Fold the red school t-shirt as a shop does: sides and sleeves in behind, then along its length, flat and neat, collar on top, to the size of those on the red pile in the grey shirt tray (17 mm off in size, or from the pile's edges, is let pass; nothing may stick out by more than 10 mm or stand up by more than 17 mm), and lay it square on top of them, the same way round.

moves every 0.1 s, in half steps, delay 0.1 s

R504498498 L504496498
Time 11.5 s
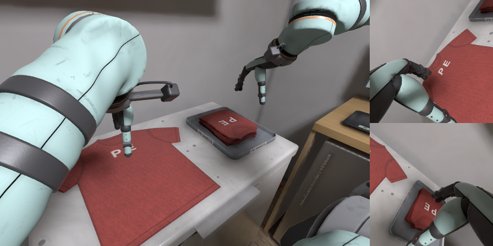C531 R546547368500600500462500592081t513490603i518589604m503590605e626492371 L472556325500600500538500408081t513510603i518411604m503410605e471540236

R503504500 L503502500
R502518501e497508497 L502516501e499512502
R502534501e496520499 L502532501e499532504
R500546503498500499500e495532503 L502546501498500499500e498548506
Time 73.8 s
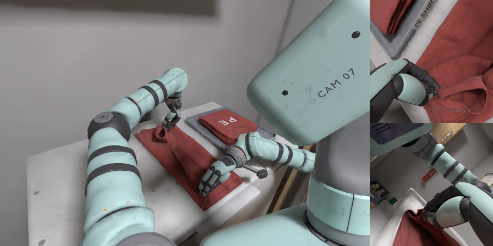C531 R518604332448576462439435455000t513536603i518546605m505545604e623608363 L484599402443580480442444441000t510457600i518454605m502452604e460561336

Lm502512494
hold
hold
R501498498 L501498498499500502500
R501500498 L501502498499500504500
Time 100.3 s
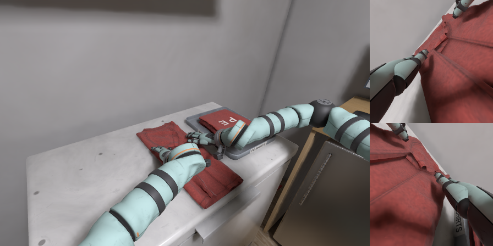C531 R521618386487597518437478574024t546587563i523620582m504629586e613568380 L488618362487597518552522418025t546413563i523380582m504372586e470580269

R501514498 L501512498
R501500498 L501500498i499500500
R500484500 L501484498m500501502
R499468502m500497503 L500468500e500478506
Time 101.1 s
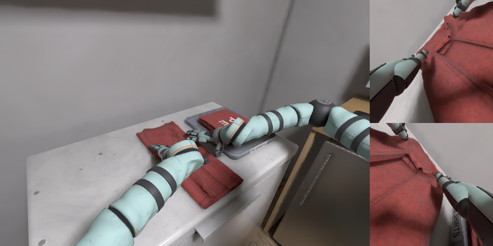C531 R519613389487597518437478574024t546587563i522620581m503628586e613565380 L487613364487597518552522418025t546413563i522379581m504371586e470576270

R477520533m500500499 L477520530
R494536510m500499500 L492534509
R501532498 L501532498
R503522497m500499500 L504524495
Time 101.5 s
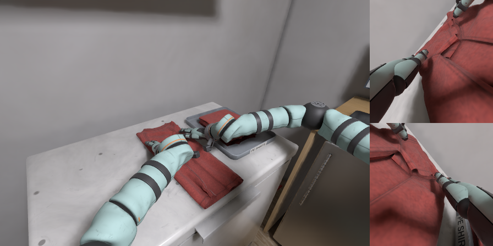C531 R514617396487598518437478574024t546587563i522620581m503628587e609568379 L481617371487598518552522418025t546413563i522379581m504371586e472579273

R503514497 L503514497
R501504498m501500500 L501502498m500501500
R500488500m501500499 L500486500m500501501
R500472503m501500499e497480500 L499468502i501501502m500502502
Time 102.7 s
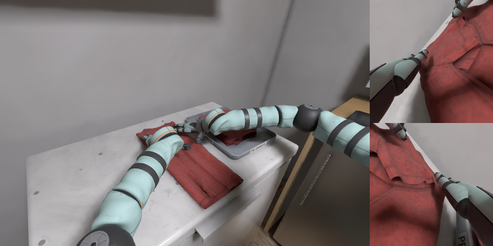C531 R507617405487598518437478574023t546587563i522620581m503626589e603569377 L475617380487598517552522418025t546413563i523380581m504372586e475578279

R503514497m500499500 L503512497
R503504497m501500500 L501502498i500500501
R501488498m500500499 L500484500
R499472502m501500499 L499468502
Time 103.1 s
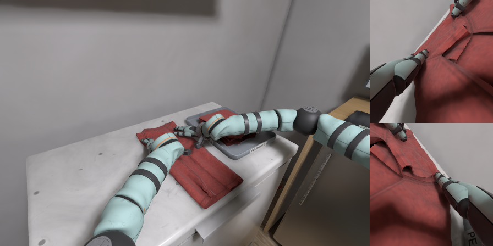C531 R507620404486597519437477574024t546587563i522620581m503629586e603571377 L475620379486597518552523418026t546413563i523379580m504370584e476580279

R494460508m501500498 L495458506
R487456515m500500499 L489458517i500499499
R475474529m500502497 L481474531
R468496541e451506477 L473496540
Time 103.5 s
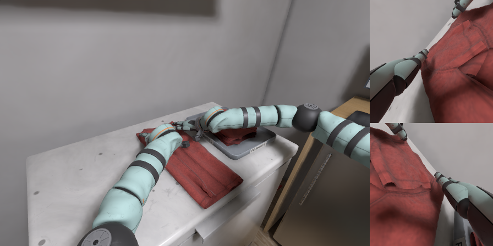C531 R505613407487597518437478574023t546587563i522620581m504626589e601568376 L473613382487597518552522418025t546413563i523379581m504372586e476577281

R477520527e462514480 L481520528
R492534509 L495534509
R501532498 L503532497
R504524495 L504524495
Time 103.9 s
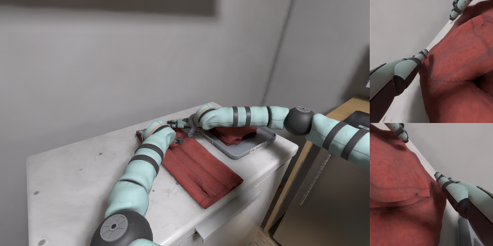C531 R500618413487598518437478574023t546587563i522620581m504626590e594571373 L469618388487598518552522418025t546413563i523378580m504372586e480579285

R504514495m500503496 L503512497
R503504497m500500499 L501502498
R501490498m500500499 L500488500m500501501e503490505
R501474498m500500499 L501472498m500501502e502482504
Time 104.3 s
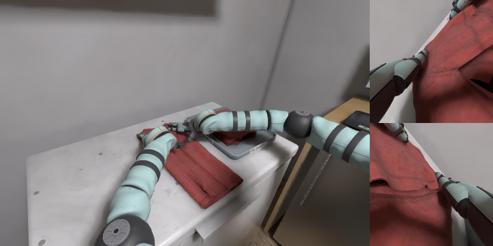C531 R500620412486597519437477574025t546587563i522620581m504629586e594572373 L470620387486597518552523418026t546413563i523378580m504370584e480580285

R501460498m500500498 L503458497e502480504
R503450497m500499500 L503450497
R504448495 L503450497m500500499
R504454498m500503496 L503454497m500499498
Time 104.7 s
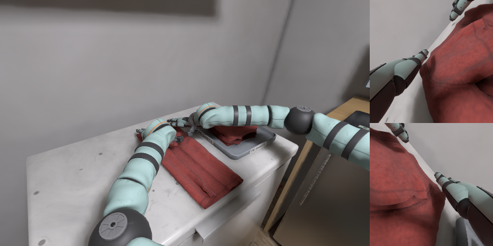C531 R500613413487597518437478574023t546587563i522620581m504626590e595568373 L469613388487597518552522418026t546413563i523378580m504371586e480576285

R501472498 L503472497
R503490497 L501488498m500499498
R503496497
hold
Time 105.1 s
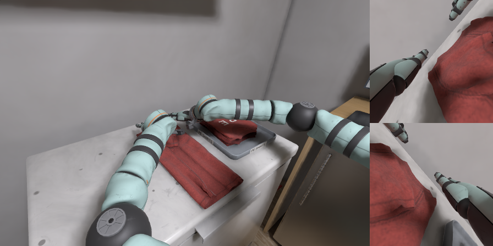C531 R500607413487597518437478574023t546587563i522620581m504626589e595565373 L470607388487597518552522418025t546413563i523378580m504372588e480573286

Rm500499500
Rm500503497
L503496497
hold
Rm500500499
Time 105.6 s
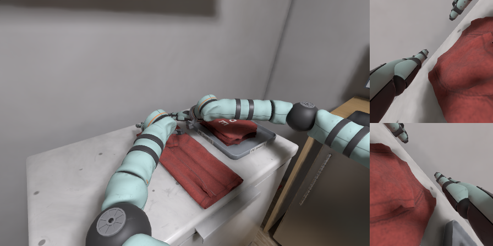C531 R500607413487597518437478574024t546587563i522620581m504627588e595565373 L470607388487597518552522418025t546413563i523378580m504373589e480573286

Rm500500499
hold
Rm500499500
R506492492499498502500m500503496 L505494494
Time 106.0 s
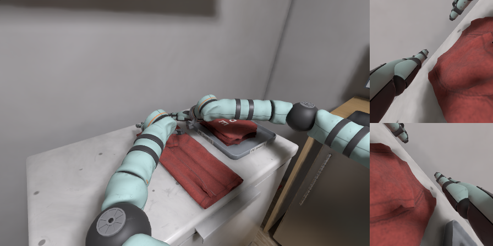C531 R500607413487597518437478574023t546587563i522620581m504626589e595565373 L470607388487597518552522418025t546413563i523378580m504373589e480573286

R513488485 L509488487
R519482477497498500500 L515480479498502499500
R524474468496498499500 L522474471498502496500
R532468459494498498500e528476511 L527468462498502493500
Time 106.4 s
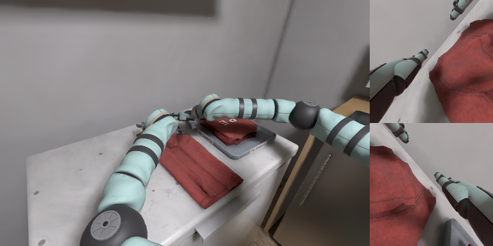C531 R502605410486598517436478574023t546587563i522620581m504626589e598564375 L471605385487598518552522417025t546413563i523378580m504373589e478572284

R539464452493496499500m500499500 L535466453497504492500
R541464446491496498500m500503496 L537466450497504492500
R542470444491496498500m500503496 L538470449497504492500
R541476446491496498500 L538476449495504493500e484480473
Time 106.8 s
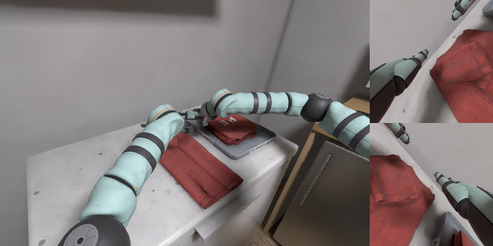C531 R510598400486598512434482573022t546587563i522620581m504625591e607558378 L478598376493598517551518416025t546413563i523378580m504373589e473569277

R541482446492498501500 L540482447495502493500
R540484444492498501500 L540486447498502493500
R540486444493498499500 L540486447498502493500
R540486444493498499500 L541488446498502493500
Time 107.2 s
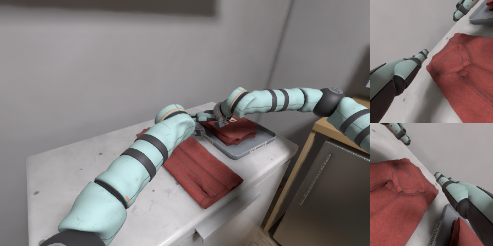C531 R519595388486599506433486572023t546587563i522620581m504626589e615555380 L487595365497599515550514415025t546413563i523378580m504373589e469565270

R540488444493498499500 L541488446498502493500
R540488444494498500500e524482499 L541490446498502493500
R541490443493498502500e527482499 L543490447498502493500
R541492443492498501500 L544490445498502493500
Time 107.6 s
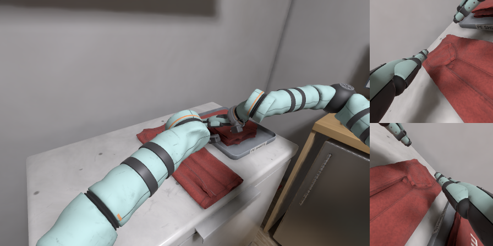C531 R527593376485599502432488572023t546587563i522620581m504626589e622551380 L495593353502599515549512414025t546413563i523378580m504373589e467562263

R540492444493498499500 L544492445498502493500
R536492449494498500500 L540494450498502493500
R530496455494498500500 L536496455498502493500
R525498464 L530496465
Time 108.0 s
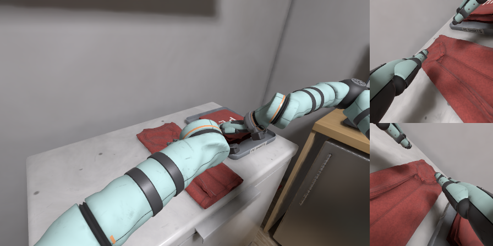C531 R536591364484599497431491571023t546587563i522620581m504626589e627548380 L505592342507599514549509413025t546413563i523378580m504373589e465559258

R519496474496500499500 L522496474
R511496483 L514498483498500499500
L506498492
hold
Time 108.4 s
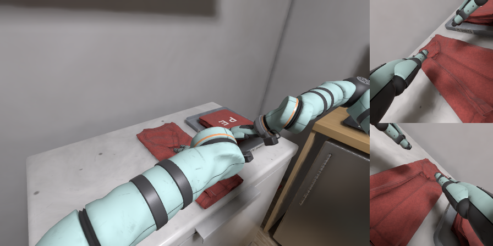C531 R540591358484599494430493571023t546587563i522620581m504626589e629546379 L509591336509599514548508413025t546413563i523378580m504373589e465557256

hold
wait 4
Lt503501500i499501501m500498497
Lt516516510i498508509m500502502
Lt518540525i497516515m500513510
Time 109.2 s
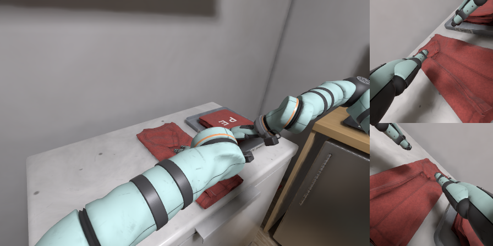C531 R540591358484599494430493571023t546587563i522620581m504626589e629546379 L509591336509599513548507413025t547413563i523379581m504373589e465557256

Lt500564537i496524518m500525514
Lt465578534i497524515m500532511
Lt451563519i498518510m500524505
Lt463540505
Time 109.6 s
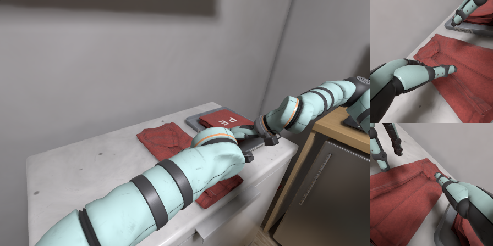C531 R540591358484599494430493571023t546587563i522620581m504626589e629546379 L509591336509599513548507413058t554470599i519401599m504398605e465557256

Lt482519497m500503500
Lt492508498
Rt503498501i500499502 Lt494503499
Rt516484510i498492509m500497502
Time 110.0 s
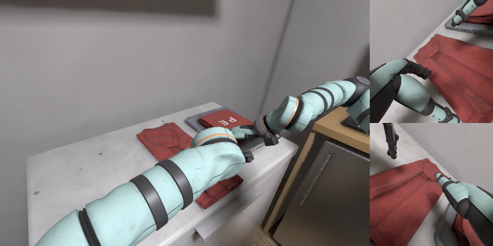C531 R540591358484599494430493571023t546587563i522620581m504626589e629546379 L509591336509599513548507413081t517509604i518411604m504410605e465557256

Rt518460525i497481517m500489508
Rt501436537i496473519m500476513
Rt465422534i497480513m500468512
Rt454436520i498485508
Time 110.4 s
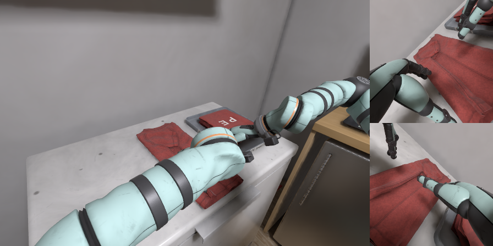C531 R540591358484599494430493571042t564555584i520604597m504614599e629546379 L509591336509599513548507413081t513510603i518411604m504410605e465557256

Rt463460505
Rt482481498
Rt491492498
Rt493506500i500491501m500494500 Lt500495501i500505501m500506500
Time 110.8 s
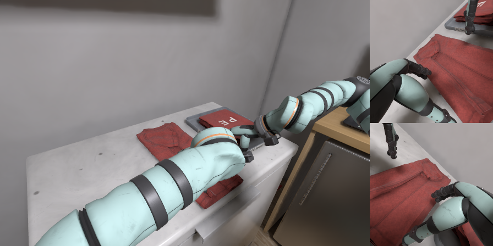C531 R540591358484599494430493571081t520492604i518589604m504590605e629546379 L509591336509599513548507413081t513510603i518411604m504410605e465557256

R501498496t495510501i500486501m500488500 L503496497t500489501i500511501m500512500
R502498494t497512501i500486501m500489500 L504496495t500489501i500512501m500513500
R504498493t499509500i500488500m500489500 L507498495t500488500i500511500m500513500
R505500494t500507500i500488500m500488500 L508500494t500489500i500511500m500512500
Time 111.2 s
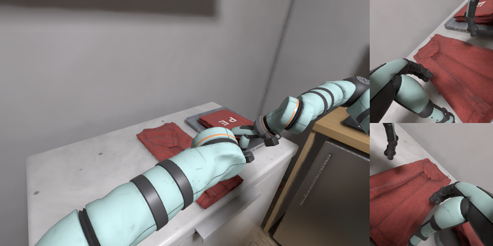C531 R540591357484599494430493571068t513498605i518576605m504580606e629546379 L510591336509599513548507413068t513501605i518421606m504420605e465557256

R506502492500498500500i500489500m500488500 L508500491500502497500t500488500i500511500m500512500
R506502490t500502498i500490500m500488500 L508502491t500488500i500511500m500512500
R505504488t500507499i500495500m500490500 L509504492500500500500t500496500i500504500m500504500
R505506491t500510500i500497500m500494500 L509506492t500491499i500506499m500503500
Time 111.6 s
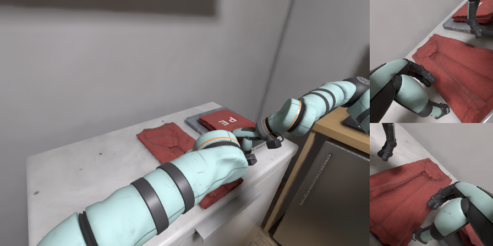C531 R541592356484599494430493571047t513506605i518563606m504567606e629546379 L511592334510599513548507412041t513488605i518434606m504435605e465557255

R505506491t500511500m500496500 L509508492t500500499i500503500m500502500
R505508491t500504500i500496499m500497499 L508508494t500497500i500504500m500504500
R505510491t501514497i500489497m500493498 L508510494t500493499i500505499
R505510491t500503500i501500500m499500500 L508510494t502479495i499513496m500506498
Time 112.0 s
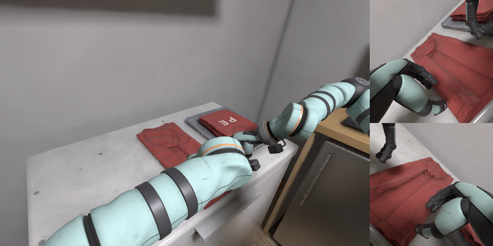C531 R541595354484599494430493571030t513516605i518558605m504559605e628547380 L513595333510599513548507413031t513483604i518440605m504439605e465559256

R505510491t500508499i500497500m500498500 L508510494t500501500i500501500m499500500
R504512493t499497501i500506502m500503501 L508510494t500505501i500496501
R504512493 L507512495m500498501
R504512493i500504500 L505512497
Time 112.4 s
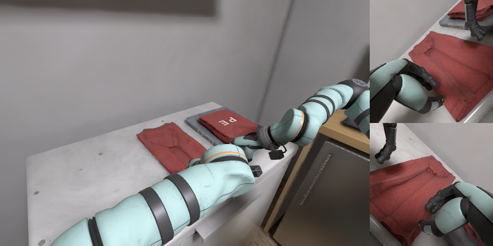C531 R542598353484599494430493571021t513523604i518556605m504557605e628549380 L514597332510599513548507413022t513477603i517444605m503441605e465560256

R502514494 L507514495
R502514494t500499500 L507514495
R502516494 L507514498
R502518494 L507516498498502499500
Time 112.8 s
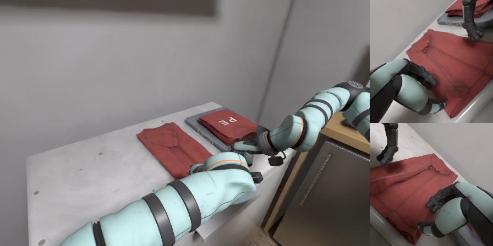C531 R542601352484599494430493571027t512519604i518560605m504559605e627550380 L515601331510599513548507413028t513481604i518440605m504440605e465562257

R501518496 L504520498
R501518496 L504518498
R501516496 L504516498
R501512496 L504512498
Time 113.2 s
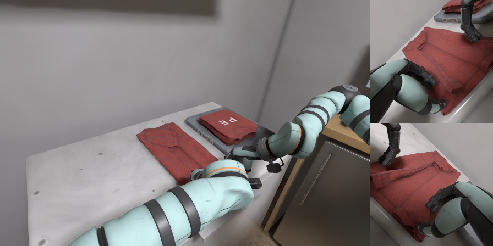C531 R542606351485599494430493571028t512519604i518560605m504559605e626554381 L516606331511599512547506412028t513481604i518440605m504440605e465565257

R501508496 L503508497
R501504498 L501504498
R501500498
R501498498
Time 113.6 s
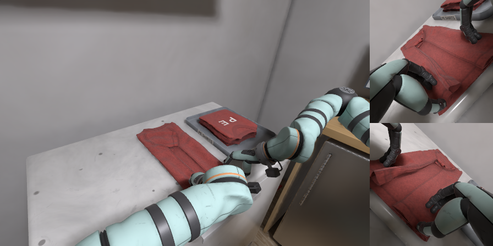C531 R542608351485599494430493571028t512519604i518560605m504559605e625555381 L516608331511599512547506412028t513481604i518440605m504440605e465567258

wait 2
R501498498 L501498498
R501500498 L503500500
hold
R501500498 L501500498
